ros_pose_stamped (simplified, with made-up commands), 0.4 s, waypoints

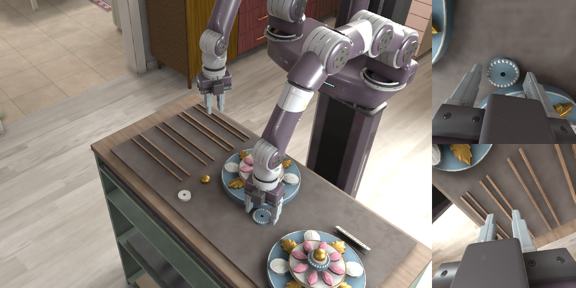R 405 -157 1035, -1 0 -100, 91 -42 -1, 27. L 518 163 904, 0 0 -100, 25 -97 0, 69. Base. Camera 1132 648 1834, -51 -56 -66, -74 67 0
right_pose: {position: {x: 0.4054, y: -0.1571, z: 1.0352}, orientation: {x: -0.844, y: -0.537, z: 0.004, w: 0.000}}
right_gripper: {position: 0.0273}
left_pose: {position: {x: 0.5177, y: 0.1630, z: 0.9043}, orientation: {x: 0.992, y: 0.124, z: -0.001, w: 0.000}}
left_gripper: {position: 0.0694}
base: {forward: 0.0000, left: 0.0000, turn_left: 0.000}

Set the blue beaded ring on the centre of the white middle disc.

right_pose: {position: {x: 0.4058, y: -0.1571, z: 1.0350}, orientation: {x: -0.844, y: -0.537, z: 0.004, w: 0.000}}
left_pose: {position: {x: 0.5177, y: 0.1627, z: 0.8954}, orientation: {x: 0.992, y: 0.124, z: -0.001, w: 0.001}}
base: {forward: -0.0002, left: 0.0001, turn_left: 0.000}
